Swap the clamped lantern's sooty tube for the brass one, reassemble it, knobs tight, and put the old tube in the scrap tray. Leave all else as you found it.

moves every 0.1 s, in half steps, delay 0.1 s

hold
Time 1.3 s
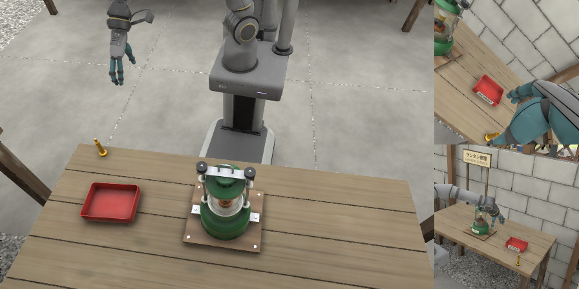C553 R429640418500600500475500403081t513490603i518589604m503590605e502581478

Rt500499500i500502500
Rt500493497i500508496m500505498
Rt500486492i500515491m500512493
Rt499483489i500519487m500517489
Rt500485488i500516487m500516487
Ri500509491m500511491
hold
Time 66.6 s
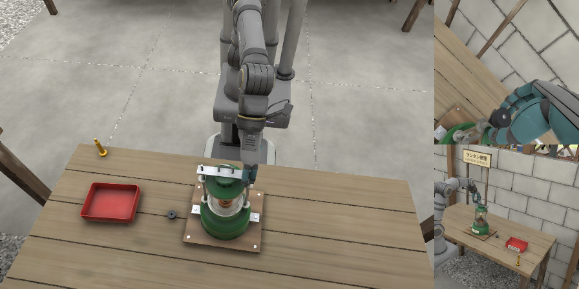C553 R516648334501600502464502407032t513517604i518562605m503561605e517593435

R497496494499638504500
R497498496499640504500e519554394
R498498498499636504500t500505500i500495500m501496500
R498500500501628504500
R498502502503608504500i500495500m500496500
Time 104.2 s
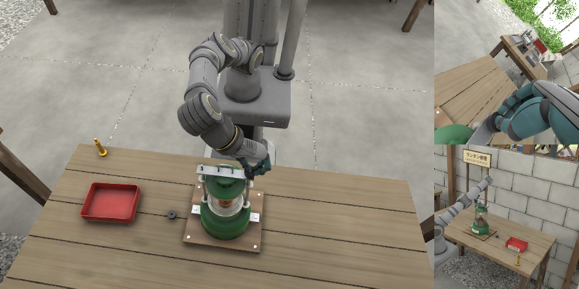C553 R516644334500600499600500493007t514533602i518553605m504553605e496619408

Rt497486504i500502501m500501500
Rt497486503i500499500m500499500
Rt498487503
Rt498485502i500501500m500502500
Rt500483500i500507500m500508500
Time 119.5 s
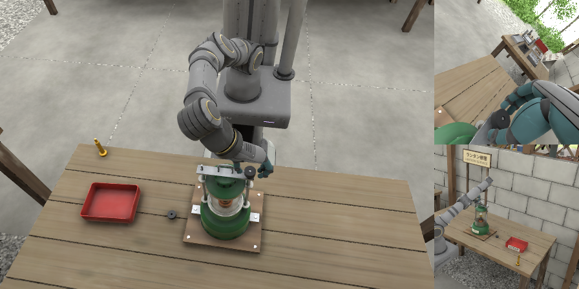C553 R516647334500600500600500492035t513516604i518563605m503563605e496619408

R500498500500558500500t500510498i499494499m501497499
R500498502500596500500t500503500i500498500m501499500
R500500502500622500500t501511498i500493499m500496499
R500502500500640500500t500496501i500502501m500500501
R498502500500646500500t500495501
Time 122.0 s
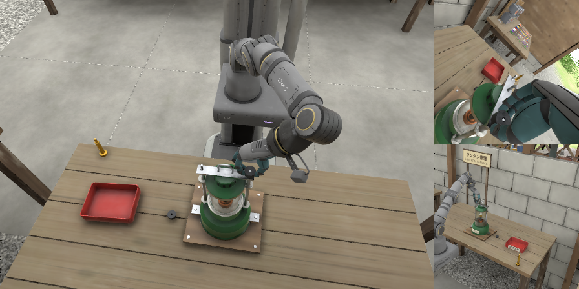C553 R516647333500600500404500528019t514523604i518554605m503555604e526617403

R498498502500438500500
R498498502502402500500t500518494i500489496m501495498
R498496502502374500500t500517494
R499498504500358500500t498517495i500490497
R501498506500352500500t495516495
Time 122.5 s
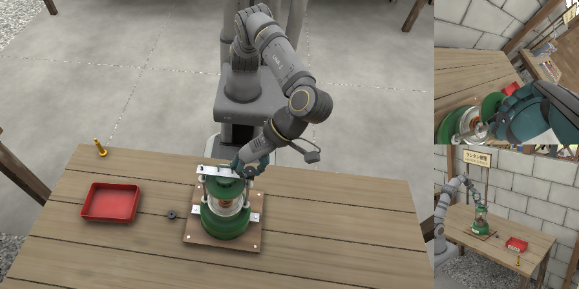C553 R516646332500600500404501471018t518524604i518553604m503554604e521604416

R501498508500350500500
R498498511500352500500t490512496i499493498
R493498509498354500500t494511496m500496499
R489496508496360501500t493510497i499490497m500492499e455496525
R485496506496360501500
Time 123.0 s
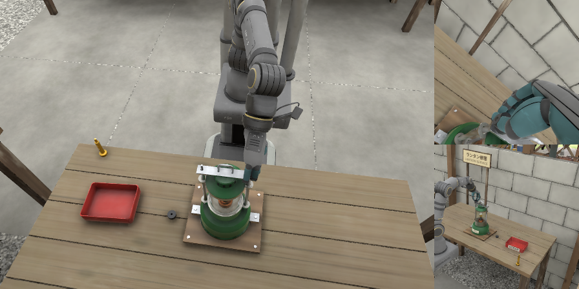C553 R518647333500600502489502401004t523537600i517551604m503556605e514593437

R486494504496356501500
R488494504498352498500t491503499m501493498
R486492504497350496500t491497501i500495498m501495498
R484494503497356496500t491495502i500496499m500495498
R484496501497368496500t491491504i500498500m500497499
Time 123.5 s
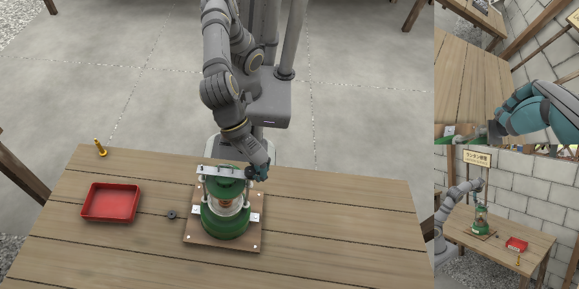C553 R518646334499600501581501442000t523542598i517548604m504552605e496604424

R484500499498394498500t491489505i500499501m500498500
R485502496500424500500t490489505i500500501
R487502494500454500500t490488505m500499500
R489500494i500500499
Rt490489503i500500499
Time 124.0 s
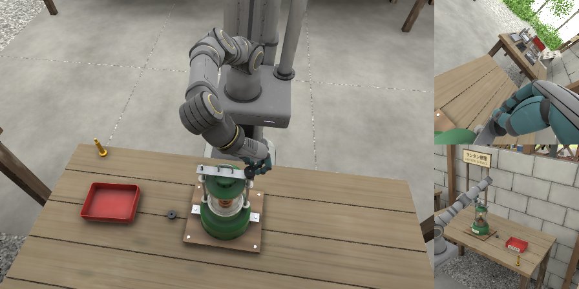C553 R517645335500600500600500491001t523538601i518549605m503553606e496617409

Rt490491503
hold
hold
Rt491494502i500501501m500497499
Rt491491501i500505501m500501499
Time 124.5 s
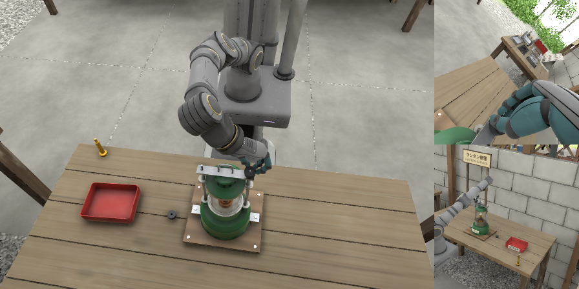C553 R517644335500600500600500492010t521530604i518550605m503555606e497618408

Rt492488501i500510501m500506499
Rt496488500i500512500m500508499
Rt498490500i500512500m500508500
Ri500508500m500504500
Rt500498500i500502500
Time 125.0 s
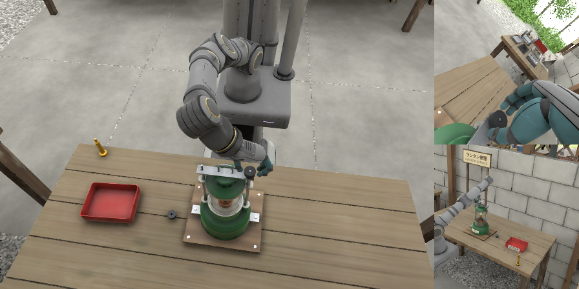C553 R516645334500600500600500492035t513515604i518564605m503563605e496619407

hold
R500502500i500498500
R500508500
R500512500
hold
hold
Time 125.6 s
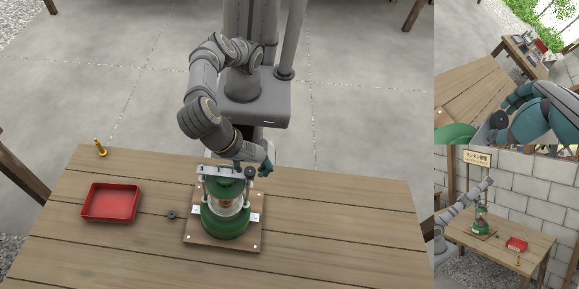C553 R516646334500600500600500492035t513515605i518563605m503563605e496619408

R498500500
hold
hold
R498498500500526500500t500503500i500498500m500499500
R500498500500558500500t500511498i500493499m500497499
R500498500500596500500t500505500i500497500m500498500
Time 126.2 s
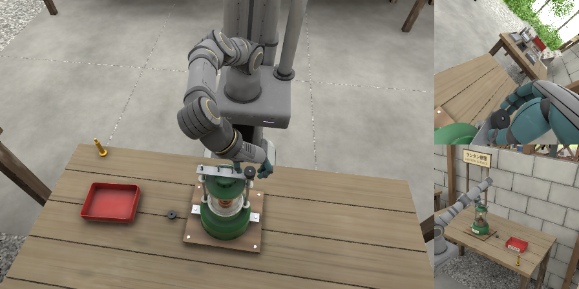C553 R516647333500600500598500480031t513518604i518561605m503562605e494615412

R500500500500622500500t500499500i500501500m500499500
R500502500500638500500
R500502500500644500500t500496500
R498502500498644500500t500498500
R498500498498640500500
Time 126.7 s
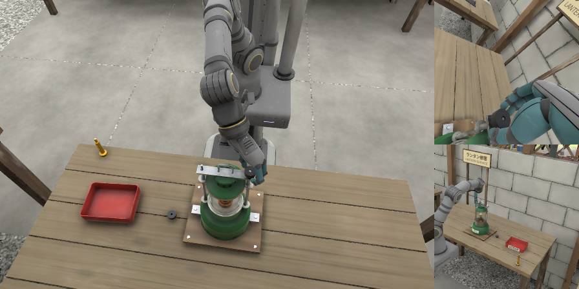C553 R516647334500600502539502408032t513517604i518562605m503561605e505596434

R498496498498636500500
R500496498498634500500
R499496496496636503500
R499496496497642505500
R497496494499646504500
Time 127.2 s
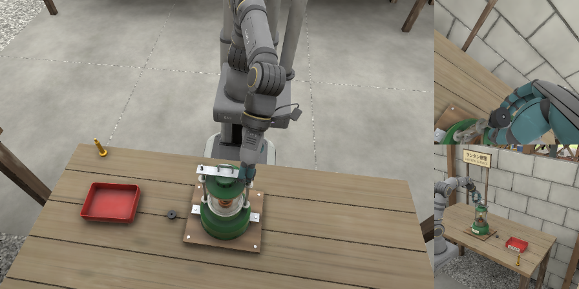C553 R516647334502600501443502418032t513517604i518562605m503561605e517594434

R497496494499648504500i500499500e521556387
R497498496499644504500t500505500i500495500m500495500
R500500500501638504500
R502502502503616504500i500495500
R502502502503586504500t500499500i500495500m500495500
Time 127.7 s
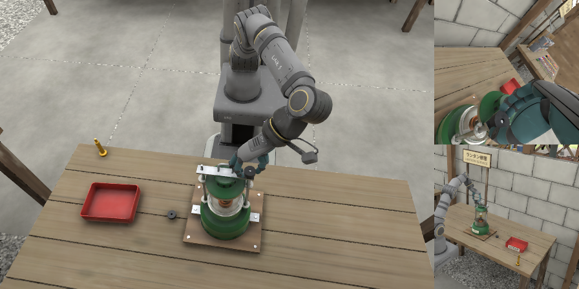C553 R516646333501600499400501505025t513520604i518557605m503557605e523609410

R501502504502554502500t500503500i500498500m500499500
R501502504t501512497i500494498m500497499
Rt502522494i499488496m500495498
Rt502524492i499486495m500494497
Rt502516495i499489496m500494498
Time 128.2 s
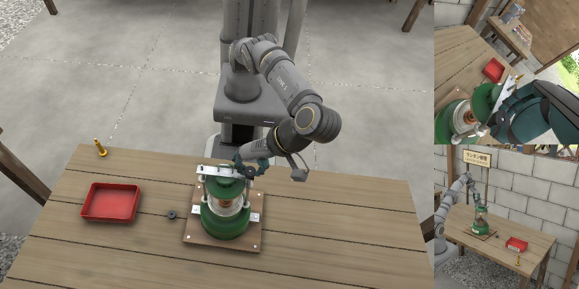C553 R516647333500600500404500528020t512522604i518555605m503555604e526617403

Rt502517495i499488496
Rt503520493i499486495m501493498
R498496500t503523492i499484494
R498494500500496500500
R498494500500476500500t502519494i500487496m500494498
R498494500500452500500t502516496i500489497m500495498
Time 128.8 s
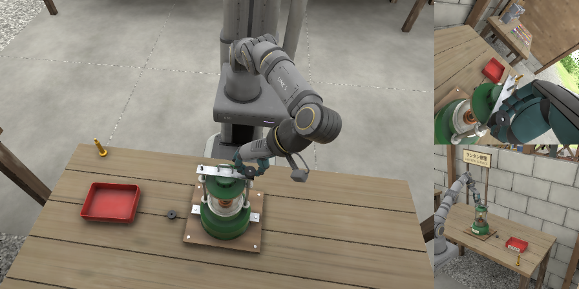C553 R516646333500600500404500526020t512522604i517555605m503554605e526616404

R498494502500432500500t502518495i500487496m500494498
R498494500500422500500t501521493i499485495
R500498500500422500500t500523492i499484494m501493497
R500498500500430500500t501523492
R500496502500450500500
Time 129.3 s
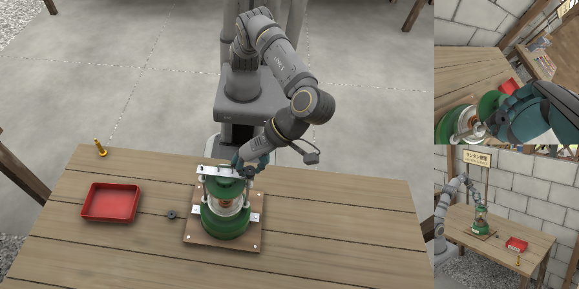C553 R516646333500600500403500477019t513522604i517555605m503554605e521602419

R498494500500470500500t501519494i500487496m500495498
Rt501516495i500489496m500496498
hold
hold
R498498500500498500500i499489497
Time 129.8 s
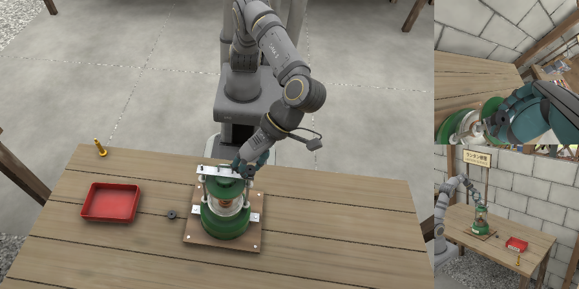C553 R516645333500600500408500460020t512522604i518554605m503554605e520599422

R498494500500492500500
R498490500500484500500
R498484500500474498500
R498480500500466498500
R498478500500462500500
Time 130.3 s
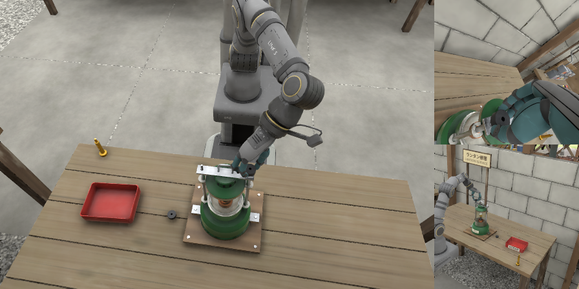C553 R516644333500600500413500451020t512522604i518555605m503554605e519598425

R498478500500462500500
R498480498500466500500
R500482498500470500500
R506482497498478500500
R517486495500484500500
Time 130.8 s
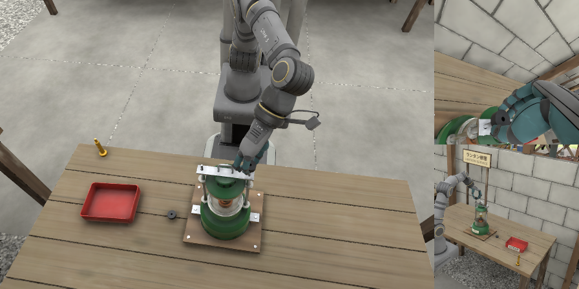C553 R516639333500600500428500430020t512522604i518555605m503554605e518595430

R539508490500486500500
R558536483500484498500e499508480
R572570480500482498500
R574596480500482498500
R572612484500482500500
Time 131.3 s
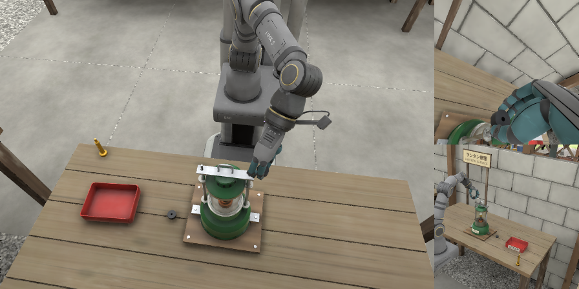C553 R526646330500600500437500422020t512522604i518555605m503554605e518597427

R567620487500484500500
R557626491500486500500
R547630492500488500500t502518494i499487495
R540634496500490498500t502517495i499488496
R532636497500492498500t502519494i499486495m501494498
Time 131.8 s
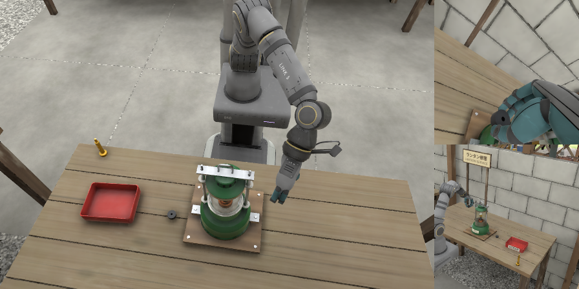C553 R539672328499600500446500416020t512522604i518555605m503554605e521602419

R524638498500494498500t502522493i499485495
R520638499t502523492i499484494m501493498e514546447
R514634500500496500500e514550447
R508626501
R504602501
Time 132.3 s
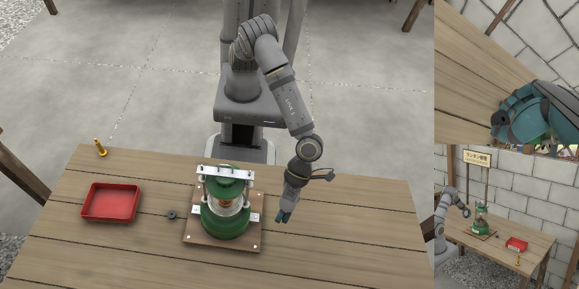C553 R545701327500600501449501414019t512522604i518554605m504555605e525612407

R500578500
R498550500t503520494i499486496m500494498
R498532500t503516495i499489496m500495498
hold
hold
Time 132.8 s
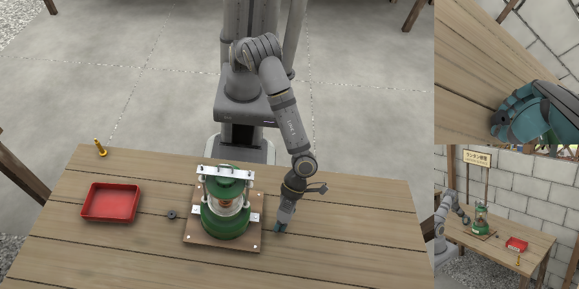C553 R545715327500600501450501414020t512522604i518555605m504555605e527617403

hold
Rt501512497i499491498m500497499
Rt500504499i500497499m500499499
Rt500499500i500501500m500501500
Rt500499500i500501500m500501500
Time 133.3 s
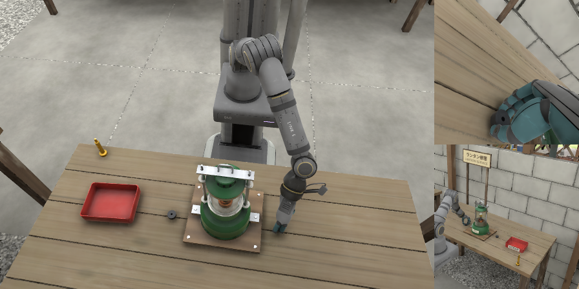C553 R545716327500600501450500414021t513521604i518555605m503555605e527617403

Rt500499500i500502500m500502500
Rt500498500i500502500m500503500
Rt500495500i500506500m500507500
Rt500494500i500506500
Rt500496500m500505500
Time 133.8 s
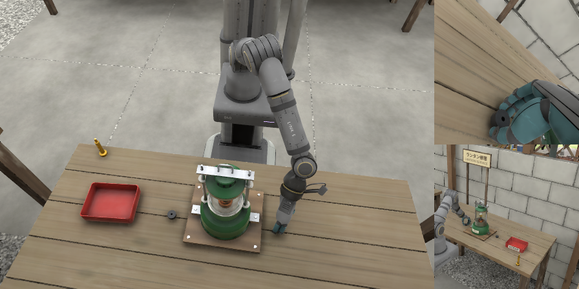C553 R545716327500600501450500414030t512517604i518560605m503560605e527617403

hold
R498496500
R498478500
R498454500t500504500i500497500m500498500
R498420500t500505500i500495500m500495500
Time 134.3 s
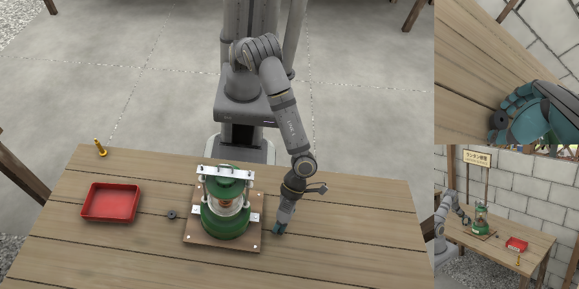C553 R545714327500600501450500414036t512515604i518563605m503564605e527617404

R496394501t500505500
R494376501500498500500t500504500i500495500m500495500
R488368500t500504500i500496500m500496500
R482366501500496500500t500501500i500499500m500499500
R476364500500494500500t501505499i500497499m500499500e472458553
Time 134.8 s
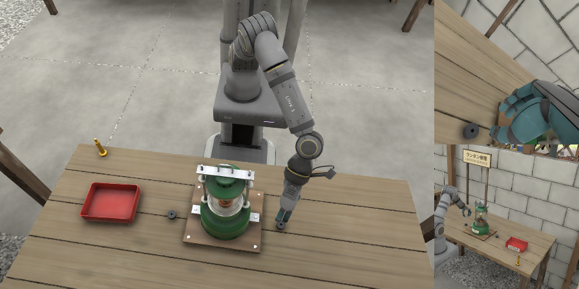C553 R543688327500600500450500413023t513521604i518556605m503557605e523605414

R468366501500492500500t500499500i500499500
R462368502500490500500t500503500i500497500m500499500
R454372503500488500500t500500501i500500501
R446376505500486500500t500503500i500499500m500499500
R432380507500484500500t500499500i500501500
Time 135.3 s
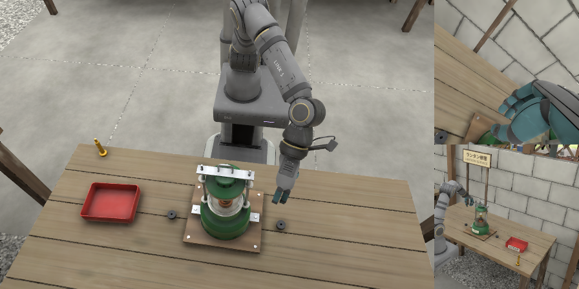C553 R535660328500600500457500410019t513524605i518555605m503556605e518598425

R423386510500482500500t500499500
R413396514500480500500
R404408517502476500500
R394426523502474500500
R389446528500472500500
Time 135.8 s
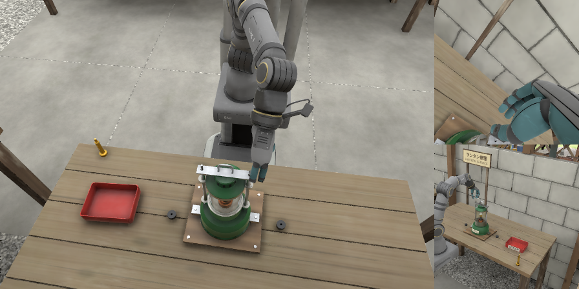C553 R517639331500600500471500404020t513523604i518555605m503556605e514594435

R403472528500474500500
R425498524500480502500
R454526515500488502500
R477542508
R490544504500498500500
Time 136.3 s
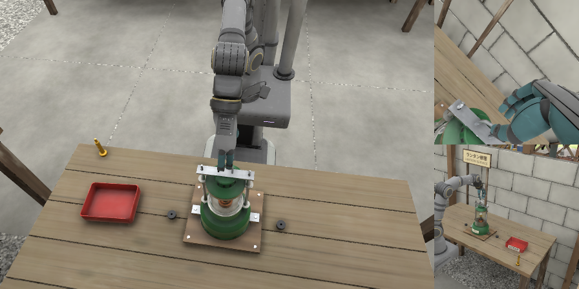C553 R502638335500600500484500401020t513523604i518555605m503556605e512593440

R496536501
R498522500
hold
hold
Rt500503500i500497500m500498500
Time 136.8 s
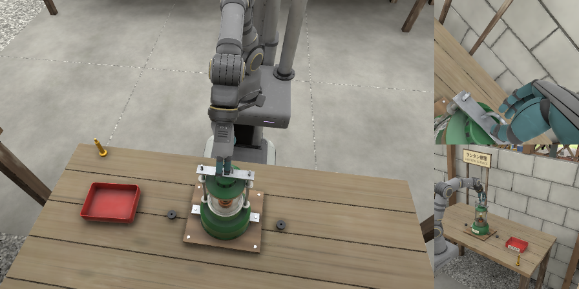C553 R502643336500600500485500401020t513523604i518555605m503556605e512593440

Rt500505500i500495500m500496500
Ri500495500m500496500
Rt500505500i500495500m500495500
Rt500504500i500495500m500495500
Rt500504500i500495500m500495500
Rt500504500i500494500m500495500
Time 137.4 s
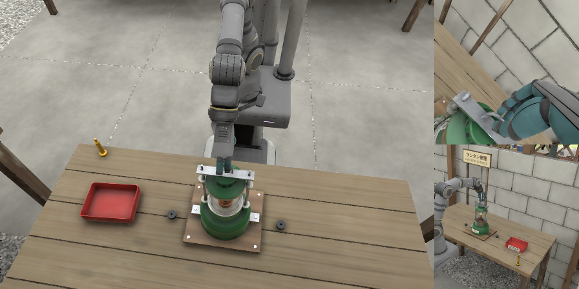C553 R502643336500600500485500401006t513529605i518548606m503549605e512593440

Rt500505500i500494500m500495500
Rt500501500i500498500m500499500
Rt500505498i499496498
Rt501508497i499495498m500499499
hold
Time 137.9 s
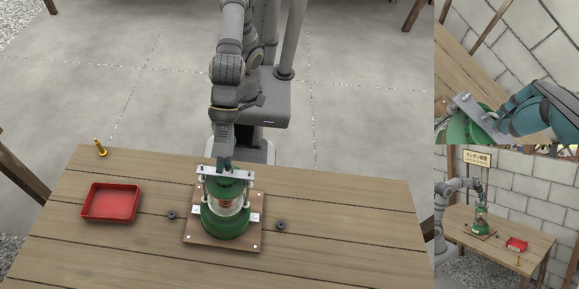C553 R502643335500600500485500401003t513531605i518545606m503546606e512593440

Rt501509498i500494498m500497499
Rt500508498
hold
hold
R500492498
R498482498
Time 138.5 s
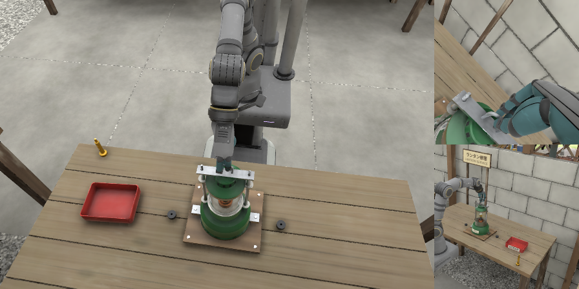C553 R502643335500600500485500401001t513531605i518545606m503546606e512593440

R498472498
R498464500
R500460498
R498458500
R490456502
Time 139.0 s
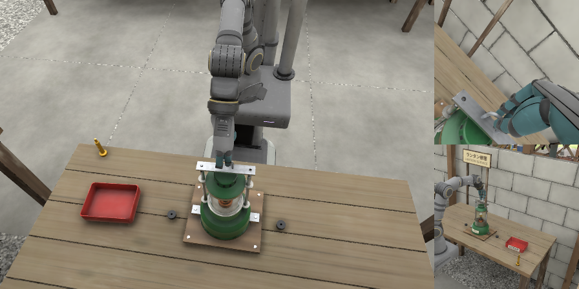C553 R502637335500600500485500401001t513531605i518545606m503546606e512593439

R476458504
R447466508
R415476516
R386490524e466506503
R372504533
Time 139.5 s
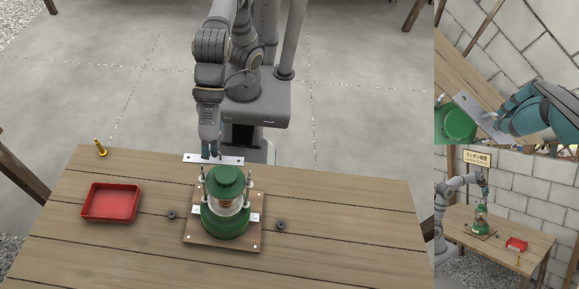C553 R490630337500600500485500401001t513531605i518545606m503546606e509593439

R367520541
R370528547
R375540552t501508497i499494498m501496498
R379548556
R384556561
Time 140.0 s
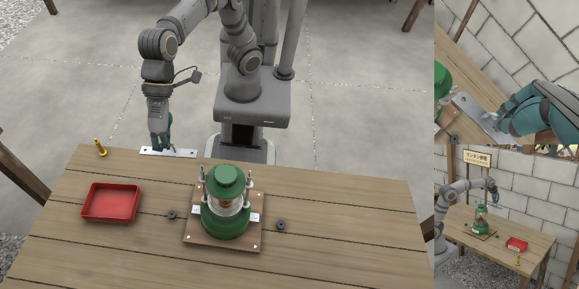C553 R462636347500600500485500401001t513531605i518545606m504546605e502595442

R390562562
R397570565
R403578566
R411588567
R419594566e451520522
